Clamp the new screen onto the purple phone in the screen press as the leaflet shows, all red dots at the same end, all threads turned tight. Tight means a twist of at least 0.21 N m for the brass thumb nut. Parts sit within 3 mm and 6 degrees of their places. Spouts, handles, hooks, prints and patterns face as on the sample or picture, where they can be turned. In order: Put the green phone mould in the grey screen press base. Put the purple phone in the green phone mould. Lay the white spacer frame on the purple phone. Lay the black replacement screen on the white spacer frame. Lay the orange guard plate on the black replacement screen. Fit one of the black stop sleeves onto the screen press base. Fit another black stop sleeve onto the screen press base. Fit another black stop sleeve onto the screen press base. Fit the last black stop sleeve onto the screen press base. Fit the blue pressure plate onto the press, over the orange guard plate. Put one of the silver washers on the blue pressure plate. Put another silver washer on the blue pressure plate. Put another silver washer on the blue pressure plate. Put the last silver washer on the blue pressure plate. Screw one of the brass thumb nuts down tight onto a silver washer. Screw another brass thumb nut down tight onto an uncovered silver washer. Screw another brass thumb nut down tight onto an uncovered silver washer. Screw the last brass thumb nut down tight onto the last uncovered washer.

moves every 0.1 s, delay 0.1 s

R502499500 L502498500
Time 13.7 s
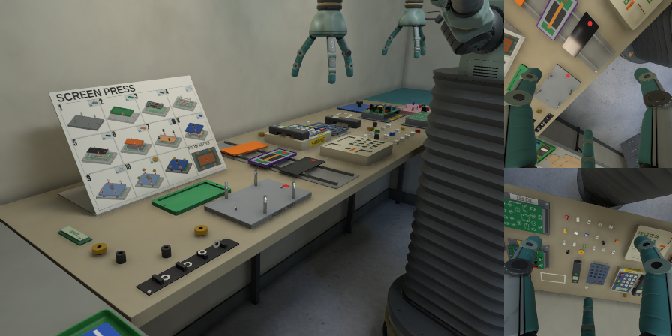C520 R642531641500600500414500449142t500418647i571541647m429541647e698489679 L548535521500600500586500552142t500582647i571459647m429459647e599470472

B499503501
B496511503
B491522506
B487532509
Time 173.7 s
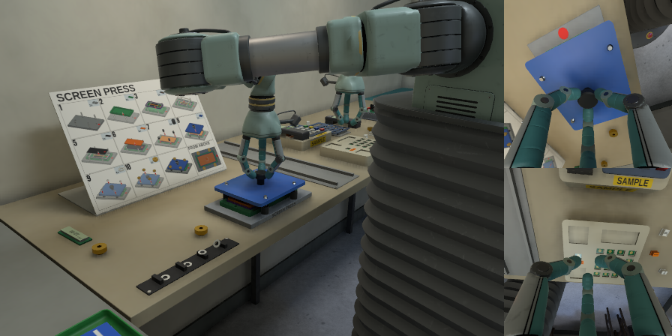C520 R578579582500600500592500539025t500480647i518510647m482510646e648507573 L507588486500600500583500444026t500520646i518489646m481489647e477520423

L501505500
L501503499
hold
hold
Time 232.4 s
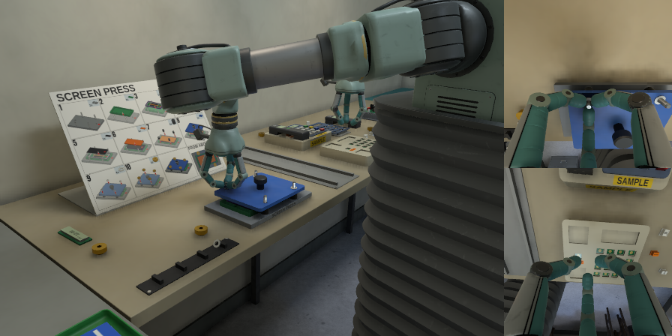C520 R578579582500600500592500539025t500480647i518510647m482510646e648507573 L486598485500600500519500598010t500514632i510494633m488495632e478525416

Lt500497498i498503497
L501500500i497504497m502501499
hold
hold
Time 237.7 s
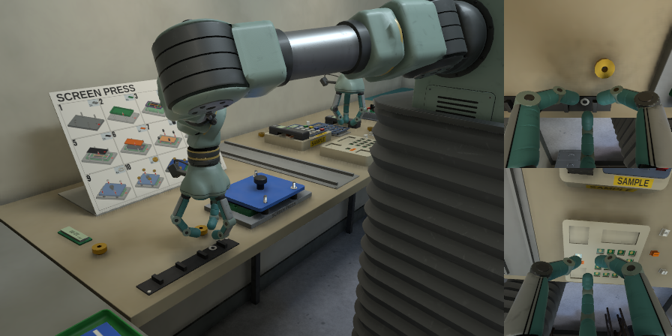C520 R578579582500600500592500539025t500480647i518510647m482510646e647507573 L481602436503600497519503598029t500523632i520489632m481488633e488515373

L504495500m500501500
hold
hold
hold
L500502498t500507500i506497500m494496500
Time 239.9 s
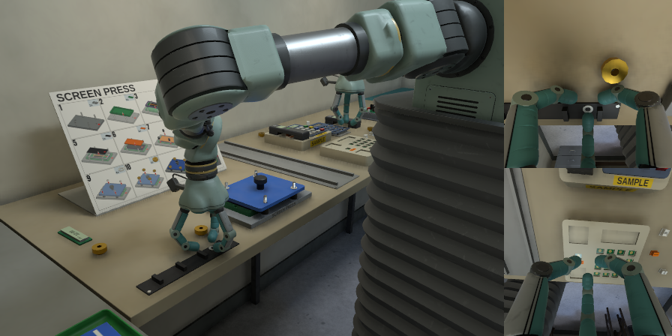C520 R578579582500600500592500539025t500480647i518510647m482510646e648507573 L480609434506600495519504598032t500524632i521488632m479488632e487517375

Lt500497500i496503500m504502500
L501499500499500499500t500497500i496503500m504502500
Lt500496500i496503500m504502500
Lt500496500i496502500m504502501
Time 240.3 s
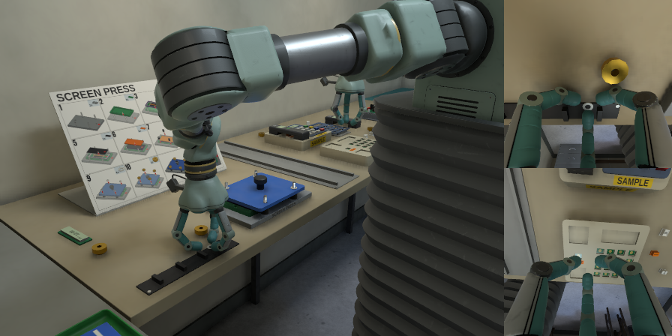C520 R578579582500600500592500539025t500480647i518510647m482510646e647507573 L480609434507600494519505598023t500521632i517491633m484491632e487517376

Lt500496500i496502500m503502501
Lt500496500i496502500m504502501
Lt500496500i496502500m504502500
L501498500t500496500i496502500m504502500
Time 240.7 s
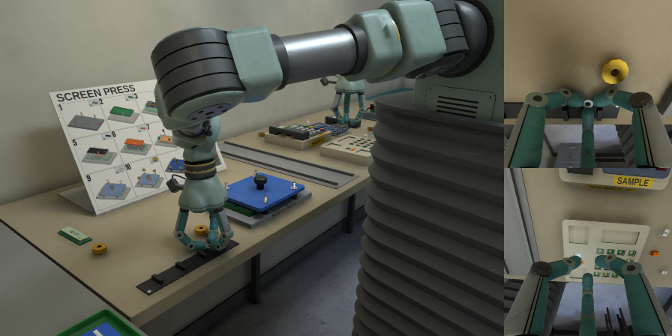C520 R578579582500600500592500539025t500480647i518510647m482510646e647507573 L480609434507600493519505598012t500515633i512493633m489493632e486518376

L501494500t500496500i500499500m499500500
L501488500t500499499i497501498m503502498
L501477499t500499498i495503496m505503496
L501465500m506503496
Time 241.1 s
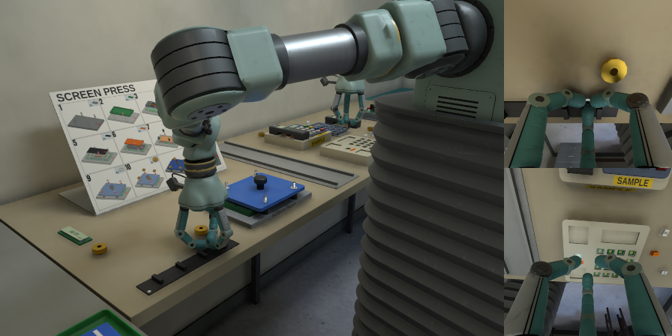C520 R578579582500600500592500539025t500480647i518510647m482510646e647507573 L480608434507600493519505598010t500512633i511493633m488493633e487517375

L504452502t500498498
L509443508i496501497
L519447518501500501500i496501498
L530457531502500502500
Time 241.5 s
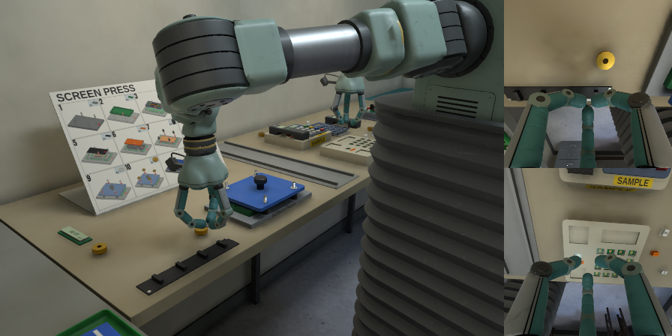C520 R578579582500600500592500539025t500480647i518510647m482510646e648507573 L481593435507600494519505598009t500514632i510495632m489493633e488513372

L539472541502500503500e483501531
L545483548503500503500e480505543
L547492550503500504500e478508552
L548497550503500504500e479513558
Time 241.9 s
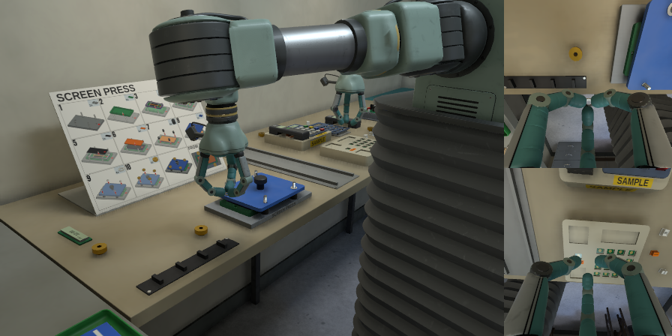C520 R578579582500600500592500539025t500480647i518510647m482510646e647507573 L491584446504600496519503598010t500514632i510495632m489493633e485514379

L546505547503500503500
L541513542503500502500
L530521530
L518523518501500501500i498504498m502504498
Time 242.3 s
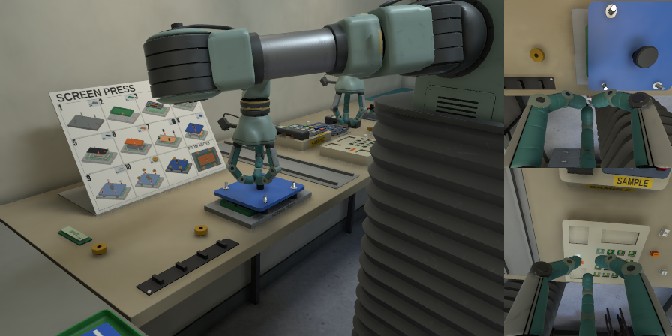C520 R578579582500600500592500539025t500480647i518510647m482510646e648507573 L505585461500600499519501598009t500515633i509493633m491493632e479518397

L509518507
hold
hold
hold
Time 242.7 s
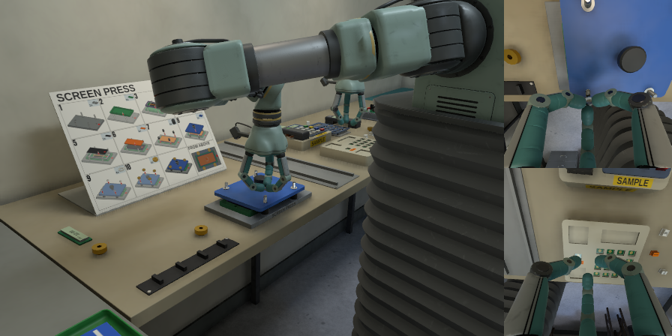C520 R578579582500600500592500539025t500480647i518510647m482510646e648507573 L509592466500600500519500598009t500515633i509493632m491494632e478523404

hold
hold
L500503499
L499508498i499504498
L499510498
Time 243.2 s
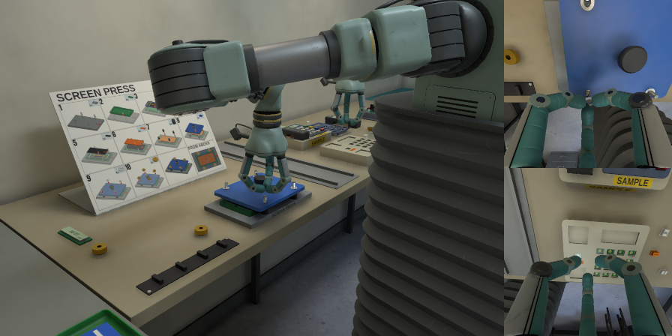C520 R578579582500600500592500539025t500480647i518510647m482510646e648507573 L509592466500600500519500598009t500515633i509493632m491494632e478523404

L500509498
hold
L501502500
Li500505498m501503498
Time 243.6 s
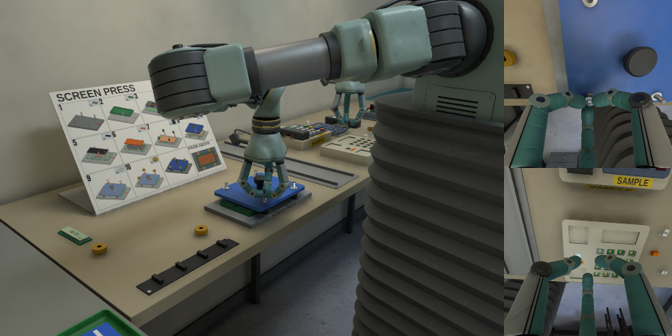C520 R578579582500600500592500539025t500480647i518510647m482510646e648507573 L509595465500600500519500598009t500515633i509493632m491494632e478524403

hold
hold
L501500500
L501499500t500495497i500504499m500504499
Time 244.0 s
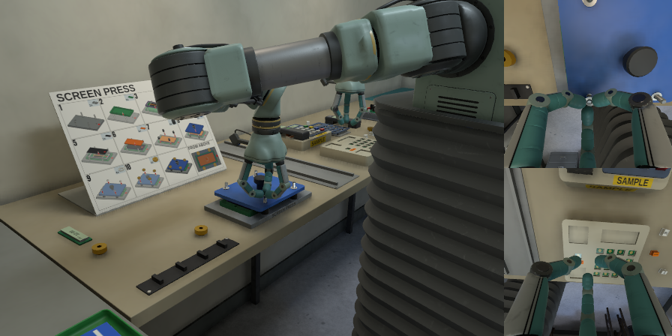C520 R578579582500600500592500539025t500480647i518510647m482510646e648507573 L509595465500600500519500598009t500515633i510494632m491494631e478524403

L501498499
hold
L502499498
L502499498i499505499m502500500
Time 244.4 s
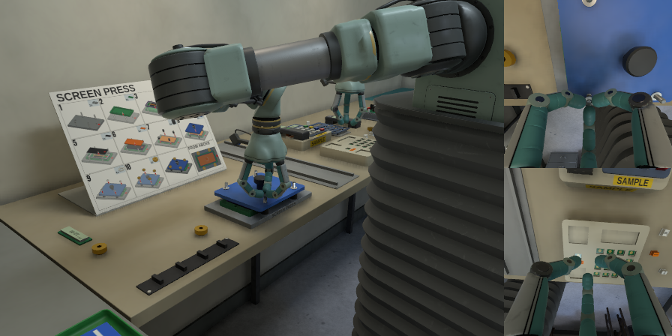C520 R578579582500600500592500539025t500480647i518510647m482510646e648507573 L509595465500600500519500598009t500515632i510494632m490496631e478524403

hold
hold
hold
L501499500
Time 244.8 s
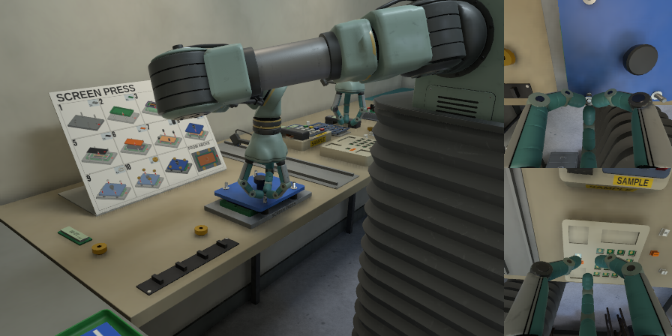C520 R578579582500600500592500539025t500480647i518510647m482510646e648507573 L509595465500600500519500598009t500515632i511494633m490496632e478524403

Li497505497
hold
L500499499
hold
hold
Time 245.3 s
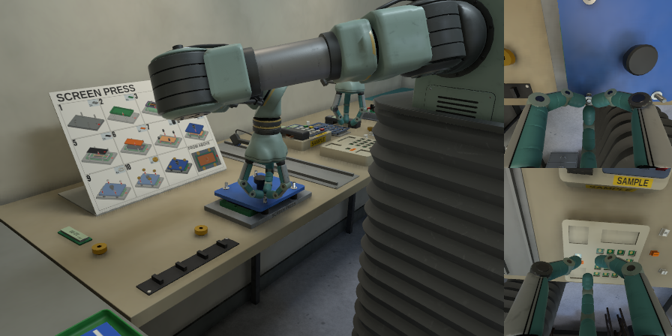C520 R578579582500600500592500539025t500480647i518510647m482510646e648507573 L509595465500600500519500598009t500515632i511494633m490496632e478524403

hold
L500500499
hold
hold
L500501499
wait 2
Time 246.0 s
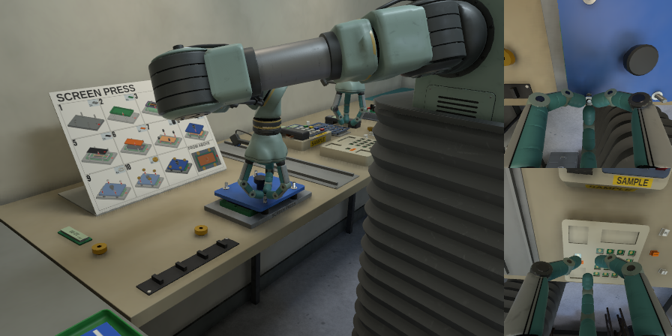C520 R578579582500600500592500539025t500480647i518510647m482510646e648507573 L509596465500600500519500598009t500515632i511494633m490496632e478524403

hold
hold
L501502499
L501504499
L501507499i496505496m501499500
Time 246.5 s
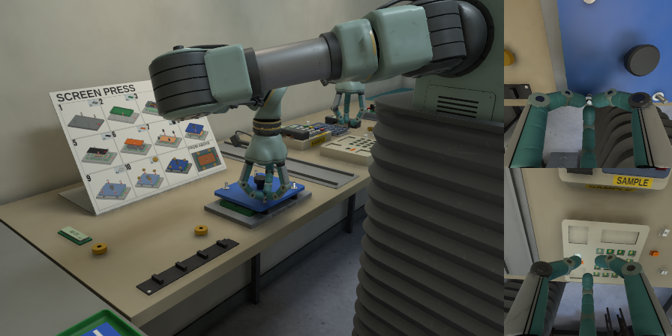C520 R578579582500600500592500539025t500480647i518510647m482510646e648507573 L509596465500600500519500598009t500515632i511494633m490496632e479525403

L500507500
L500505500
hold
hold
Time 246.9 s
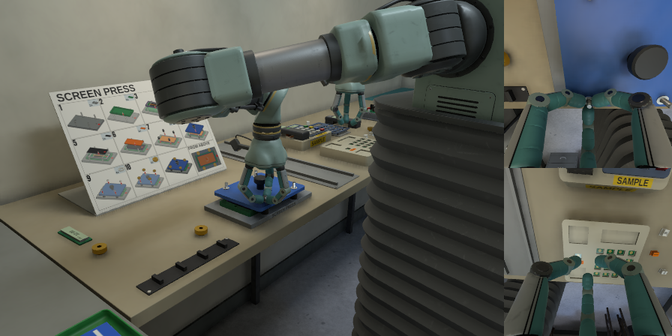C520 R578579582500600500592500539025t500480647i518510647m482510646e648507573 L509598465500600500519500598009t500515632i511494633m491495632e479526403

hold
Lt500497498i498504498
Lt500499499i499501499
Lt500501500i501500500m499500500
Lt500502500i502499500m498499500
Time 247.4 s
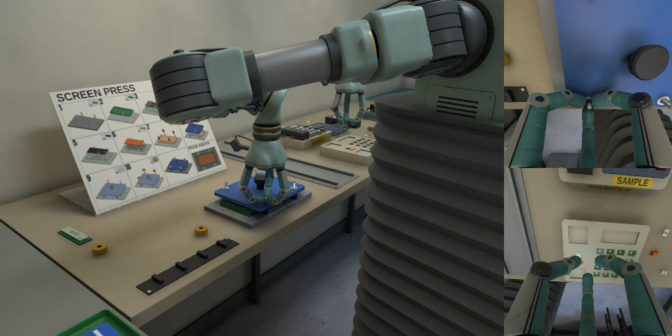C520 R578579582500600500592500539025t500480647i518510647m482510646e648507573 L509599465500600500519500598010t500515632i511494633m490495632e479526403

L501499499t500504500i504498500m497498500
Lt500507500i507496500m492495500
Li507496500m492495500
hold
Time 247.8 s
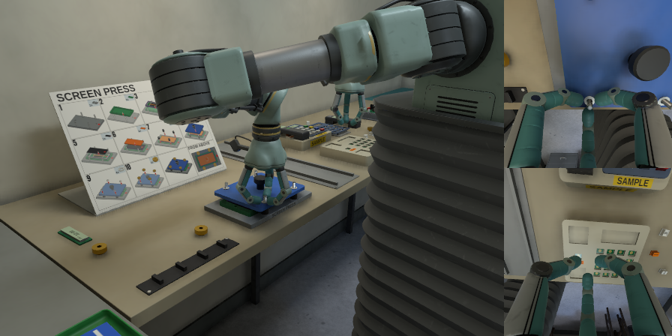C520 R578579582500600500592500539025t500480647i518510647m482510646e648507573 L509599465500600500519500598021t500520632i516491632m485492632e479526403

Lm497498501
hold
L501498500
L501491500
L501481500
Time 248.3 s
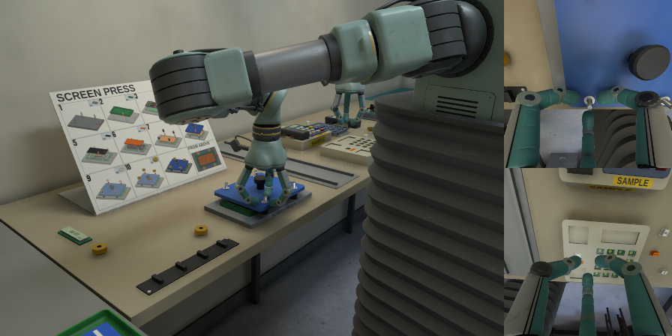C520 R578579582500600500592500539025t500480647i518510647m482510646e648507573 L509598465500600500519500598029t500523632i519489633m481489633e479526403

L501470499m499500500
L501463499
L501464499
L501469499
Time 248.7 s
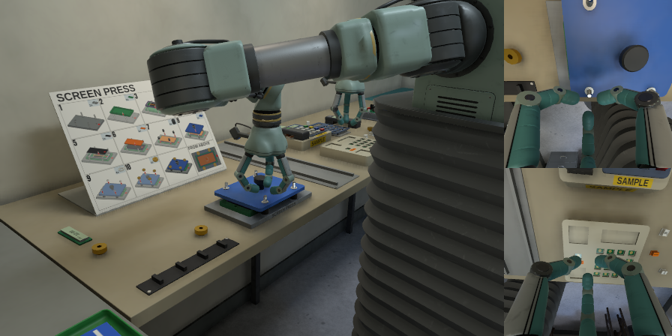C520 R578579582500600500592500539025t500480647i518510647m482510646e648507573 L509589465500600500519500598029t500523632i519489633m480489633e478521402

L501479499
hold
L501495500
hold
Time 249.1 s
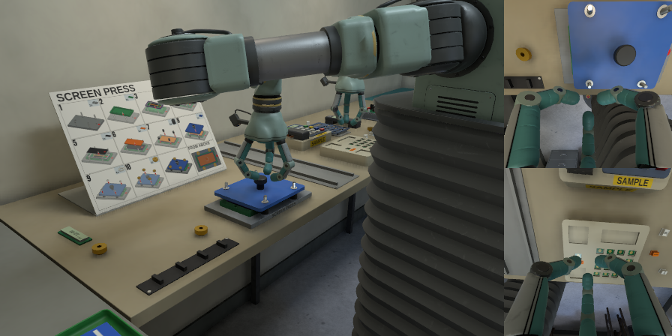C520 R578579582500600500592500539025t500480647i518510647m482510646e648507573 L509584465500600500519500598029t500523632i519489633m480489633e478519402

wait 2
Lt500507506i506496506m494496506
Lt500520512i522487514m478487514
Lt500542515i537479515m464479515
Lt500546509i542475507m458475507
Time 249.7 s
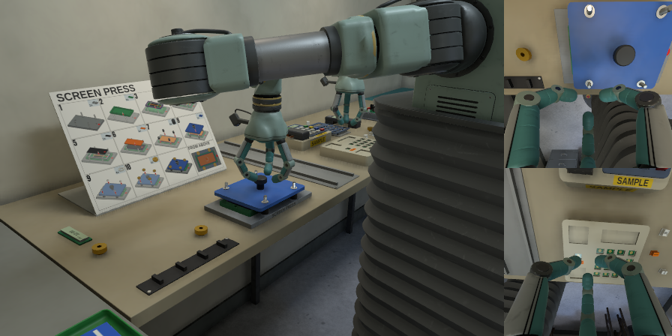C520 R578579582500600500592500539025t500480647i518510647m482510646e648507573 L509584465500600500519500598046t500531639i527485640m473485640e478519402

Lt500536502i528484501m472483501
Lt500520497i517490497m483490497
Lt500508498
hold
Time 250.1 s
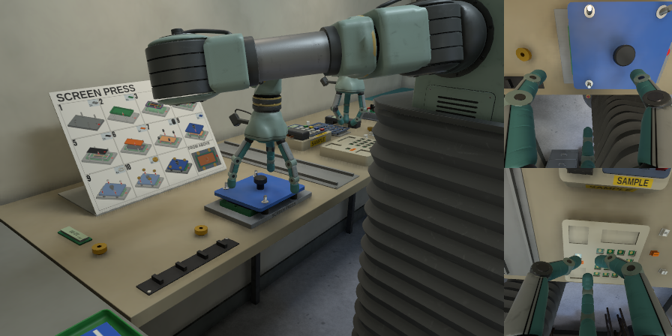C520 R578579582500600500592500539025t500480647i518510647m482510646e648507573 L509584465500600500519500598142t500581647i569460647m431460647e478519402

hold
L490499494500495500500t500489500i493504500m506504500
L477499489500489500500t500487500i489506500m510506500
L459499481501481500500t500489500i490506500m510506500
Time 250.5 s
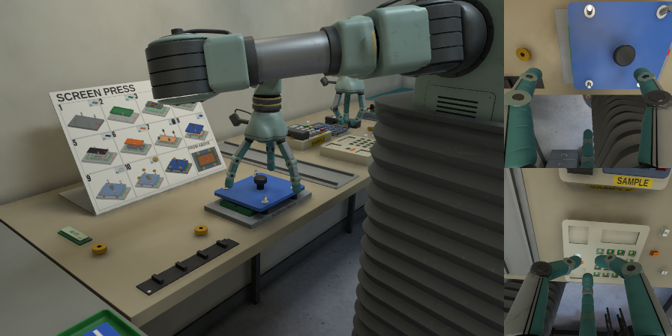C520 R578579582500600500592500539025t500480647i518510647m482510646e648507573 L508584465500600500517500599137t500575647i566462647m433461647e478519400

L446499475501475500500t500493499i491506499m509505499
L437499470500470500500t500495500i490506500m509505500
L433498469500468500500t500495500i490506500m510506500
L431498468500467500500t500494500i489506500m510506500
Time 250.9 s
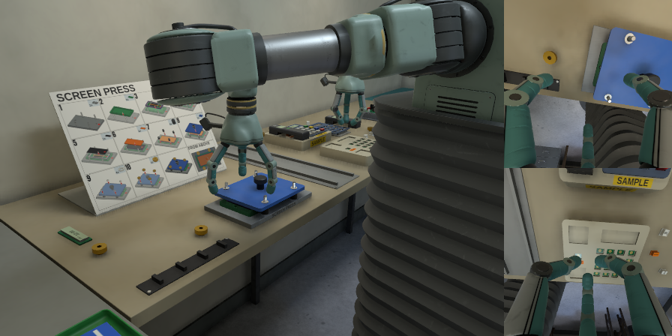C520 R578579582500600500592500539025t500480647i518510647m482510646e648507573 L494584459500600500494500600113t500566647i555468646m444468647e481517389

L431498468500467500500t500493500i490506500m510506500
L431498468500467501500t500492500i490506500m510506500
L431499468500467501500t500492500i489506500m510506500
L431499468500468501500t500492500i490506500m510506500
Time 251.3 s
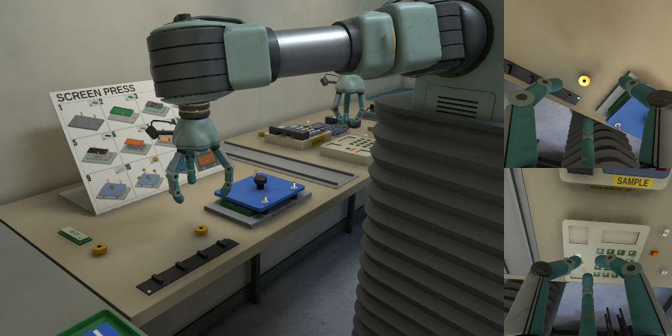C520 R578579582500600500592500539025t500480647i518510647m482510646e648507573 L471584449501600500460500591089t500558647i543476647m456475647e484514380

L431499468500468501500t500492500i489506500m510506500
L431498468500468501500t500491500i489506500m511506500
L432500469500468501500t500489500i490505500m511506500
L437509471500470500500t500488500i495503500m505503500e491506521
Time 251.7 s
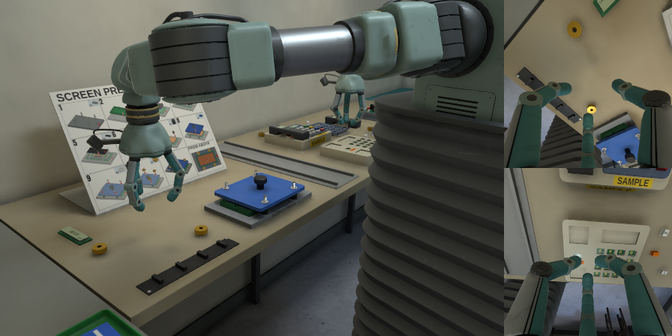C520 R578579582500600500592500539025t500480647i518510647m482510646e648507573 L446584438501600501427500569060t500546647i528484647m470483647e484514379

L445520474499473500500t500488500i497502500m505503500e490508526
L462528482499481501500t500491500i499501500m501501500
L478529489t500497499i494503498m507504498
L491521495500495501500t500497500i499500500m501500500
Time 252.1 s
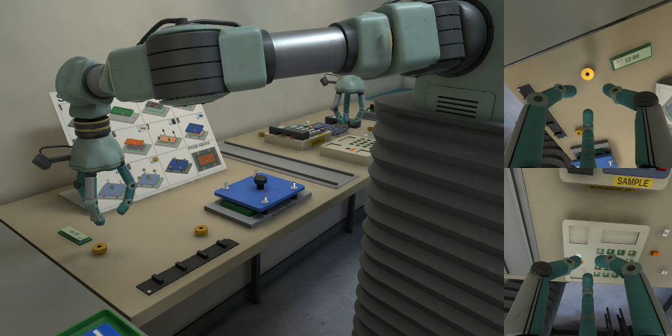C520 R578579582500600500592500539025t500480647i518510647m482510646e648507573 L430591431501600500411501546043t500532647i524486647m475486647e482517386

L498511498500498501500t500497499i498501499m503501499
Lt500493498i495503498m505503498
Lt500499500i501500500m499500500
Lt500498499i497502499m503502499
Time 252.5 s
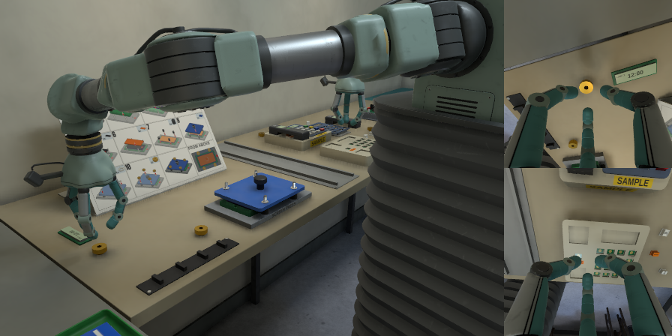C520 R578579582500600500592500539025t500480647i518510647m482510646e648507573 L428595430501600500410500544035t500528646i521488645m479488645e482518387

Lt500500501i504498501m496498501
L502500499t500500501i503498501m497498501
L502507498
L502515497i502499501
